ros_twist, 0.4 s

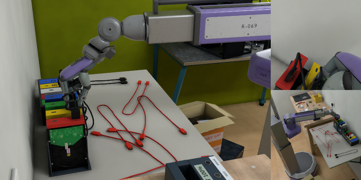R 692 -268 184, 6 15 -99, 94 -34 1, 0, tips 16 37 121, 15 69 123, 7 33 70, -8 29 63, -17 31 57. Base. Camera 1005 475 604, -52 -74 -43, -82 57 2

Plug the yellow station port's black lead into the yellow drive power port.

twist: {linear: {x: -0.001, y: 0.000, z: -0.003}, angular: {x: 0.00, y: -0.01, z: 0.12}}
gripper: {position: 0.000}
thumb: {thumb_x: 0.000, thumb_y: 0.000, thumb_z: 0.000}
index: {index_x: 0.000, index_y: 0.000, index_z: 0.000}
middle: {middle_x: 0.000, middle_y: 0.000, middle_z: 0.000}
ring: {ring_x: 0.000, ring_y: 0.000, ring_z: 0.000}
little: {little_x: 0.000, little_y: 0.000, little_z: 0.000}
cmd_vel: {linear: {x: 0.000, y: 0.000}, angular: {z: 0.000}}
